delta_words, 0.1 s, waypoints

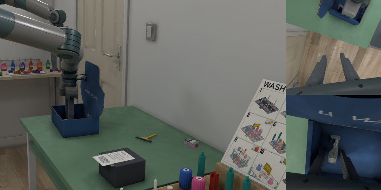R -328 522 1579, 0 100 0, 43 0 -90, 39. L -421 306 1761, 0 100 0, -55 0 -84, 40. Base. Camera 1298, 1 24 97, 100 -4 0

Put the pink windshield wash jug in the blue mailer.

R up 42 tipaway 0 L right 0 tipaway 0 B500500500
